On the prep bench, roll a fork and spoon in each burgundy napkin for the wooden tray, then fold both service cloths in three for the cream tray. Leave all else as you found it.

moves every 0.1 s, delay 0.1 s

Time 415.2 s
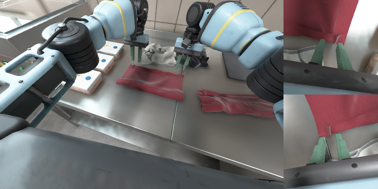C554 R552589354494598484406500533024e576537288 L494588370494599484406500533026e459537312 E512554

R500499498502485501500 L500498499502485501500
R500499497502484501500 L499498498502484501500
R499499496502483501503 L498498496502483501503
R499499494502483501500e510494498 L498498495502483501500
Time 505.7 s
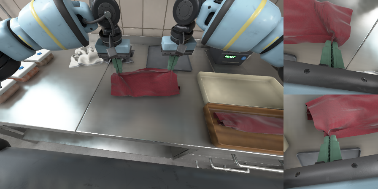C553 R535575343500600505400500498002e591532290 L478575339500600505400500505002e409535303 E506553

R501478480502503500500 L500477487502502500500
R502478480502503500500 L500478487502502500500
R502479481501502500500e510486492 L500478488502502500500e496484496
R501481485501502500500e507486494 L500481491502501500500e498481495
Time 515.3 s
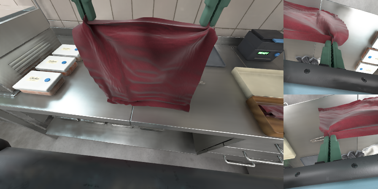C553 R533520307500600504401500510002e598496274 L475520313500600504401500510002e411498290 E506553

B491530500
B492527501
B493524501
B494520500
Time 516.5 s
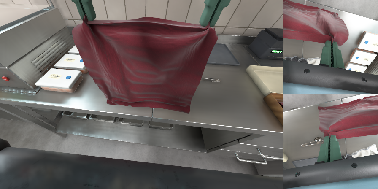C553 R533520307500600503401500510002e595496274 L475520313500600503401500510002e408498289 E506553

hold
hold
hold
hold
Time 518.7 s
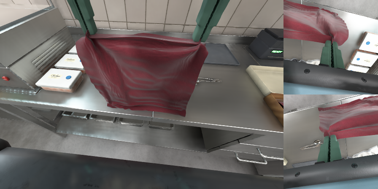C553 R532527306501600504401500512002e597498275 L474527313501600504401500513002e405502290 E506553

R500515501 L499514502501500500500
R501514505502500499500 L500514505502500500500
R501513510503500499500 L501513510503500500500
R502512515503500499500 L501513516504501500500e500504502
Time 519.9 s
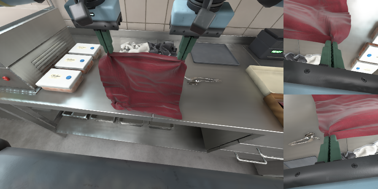C553 R533547323502598517401500513002e600509280 L476547331502598517401500513002e404513295 E506553

R503525527504500500500 L504525527504500500500
R504525526505500500500 L504525527504500499500
R504525526505500499500 L503525526504500499500
R502525526504500499500e497511505 L503525525504500500500
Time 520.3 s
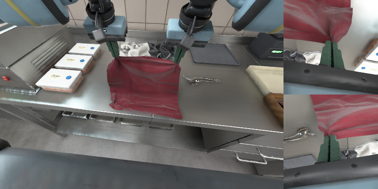C553 R535560336503597524401500513002e599515283 L477560344503597524401500513002e406519298 E506553

R502525526504500500500e495511506 L503526525504500500500
R503526526504500500500e496514506 L504526526504500499500
R503527526504500500500e494515507 L504527526504500499500
R503526525503500500500 L503526525504500499500e509511506
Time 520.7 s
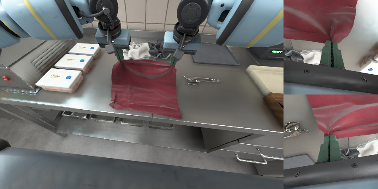C553 R537570346504596529401500513002e597521286 L479570354504596529401500514002e409525301 E506553

R503525525503500500500 L503526524503500499500
R503524524503500500500 L503524523503500500500
R502523522503500500500 L503524522503500500500
R502520520503500500500 L503520520503500500500
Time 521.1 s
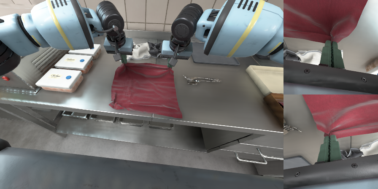C553 R538583358504594534401500513002e593528289 L480583366505594534401500513002e414531304 E506553

R502518518503500499500 L502517518503500499500
R502515516 L502515516
R502513515502500500500 L502514515502500500500
R502512514502500500500 L502512514
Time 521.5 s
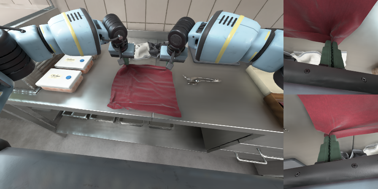C553 R539591367505593537401501513002e589533291 L481591374506593537401501513002e418536305 E506553

R502510513502501500500 L502510512502500500500
R501508510 L501509510
R500507509501500500500 L501508509
R501506508 L501506508501500500500
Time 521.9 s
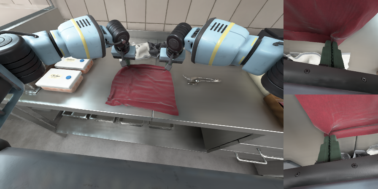C553 R540596372506592539401500514002e586537292 L482596380505592539401500513002e422539306 E506553

R501505507501500500500 L501505507
R500503504e497499501
hold
hold
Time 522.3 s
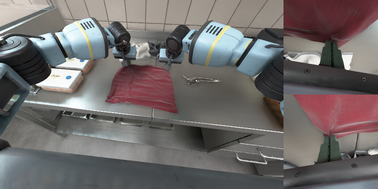C553 R540598375505591540401500513002e584538293 L483597383505591540401500513002e424540307 E506553

hold
hold
R502501500500500500510 L499502500500500500510
R503501500500500500509 L498501501500500500509
R503501500 L497500501
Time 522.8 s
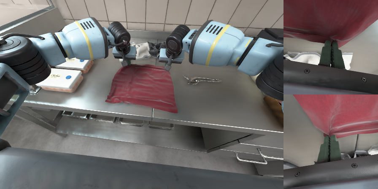C553 R541598375505591540401500513006e585537293 L482597383505591540401500513011e424540307 E506553

R503500500500500500505 L497499500500500500506
R503500500 L497500500
R503500500500500500506 L497500500500500500505
R503500500 L497500501
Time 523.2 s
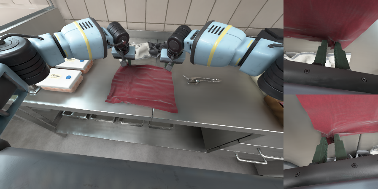C553 R542598375505591540401500513017e586538292 L481597383505591540401500513017e423540307 E506553

R503500500500500500506 L497500501500500500506
R503500499 L497500500
R503500499 L497500500
hold
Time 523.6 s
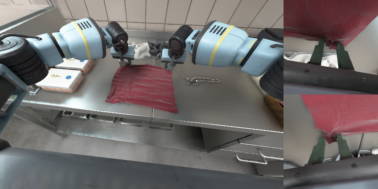C553 R543598375505591540401500513028e587538292 L480597383505591540401500513028e422540307 E506553

L499500500
hold
hold
hold
R500497500 L500498500
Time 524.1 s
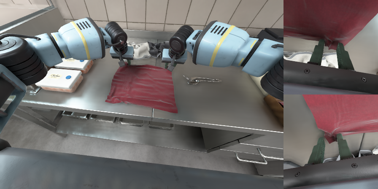C553 R544598375505591540401500513028e587538292 L479597383505591540401500513028e422540306 E506553

R500493500 L500495500
R500490499 L500493499
R500489499 L500493499
R500488499 L500493499
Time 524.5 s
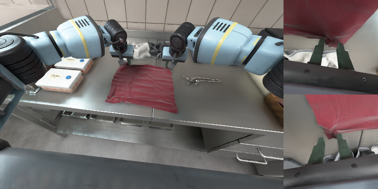C553 R544595374505591540401500513028e588536292 L479595383505591540401500513028e422539306 E506553

R500488498 L500492498
R501489498 L500491498
R501491497 L500491498
R500493497500499500500 L500492498
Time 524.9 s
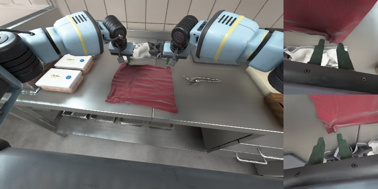C553 R544590374505591540401500513028e588534291 L479592382505591540401500513028e421537306 E506553

R500495496499496499500 L500492497
R500497495498491498500 L499493496499500500500
R500498494497486497500e504495498 L499493496497500500500
R501499493496484497500 L499493495496501500500
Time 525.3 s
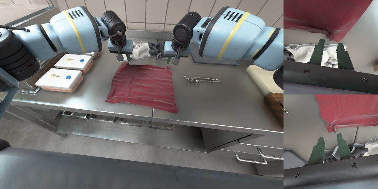C553 R544588371503592539400502503028e590533291 L479588381505592539401500513028e420536306 E506553

R503499492496483497497 L498493494496501501503
R504500490496483497500 L495494493495500501500
R505499490496482497500 L495493493495500501500
R507499488496482497500 L494494492495500501500
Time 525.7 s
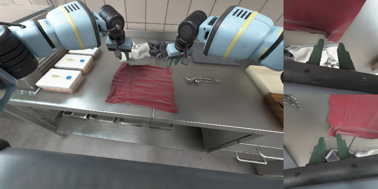C553 R545588368499594534402506480025e593532289 L478586379505594534401500514031e420534306 E506553

R507499487496482496500 L493494492495501500500
R508499486496483496500 L492493491495501501500
R509499485496483497500 L491493490495500501500
R512500484496482497497e514497493 L490494490495500501500
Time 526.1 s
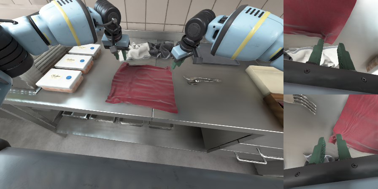C553 R548587362495596526413509451025e598533287 L474583374504597526401500515031e418532305 E506553

R512500483496482496500e512497494 L489495489495500501500
R512499483496483496500e512498493 L488495489495500501500e492493497
R513499482496483497500e513499492 L487494489495501500500e490493497
R514500481496484497500e513498492 L487496488495501500500
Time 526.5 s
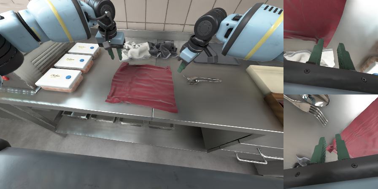C553 R554586354494598519430509429022e604532284 L469580370503598519401500515031e415531304 E506553

R515501481495484497500 L487498488495500501500
R514499482496484497500 L487495489495500501500
R515502480496485496497 L487498487495501501500
R515499481497486497500 L487496488496500501500
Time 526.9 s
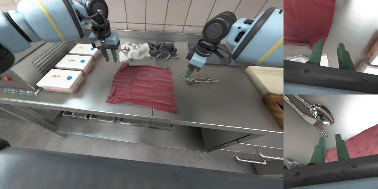C553 R560588346495599511451507413022e610532280 L463580365502599511401500516031e410530303 E506553

R515499482497486497500 L487497489496500501500
R514500482497487497500 L487498489496500500500
R513501483497488498500 L487498489497500500500
R513500484497489498500 L488498490497500501500
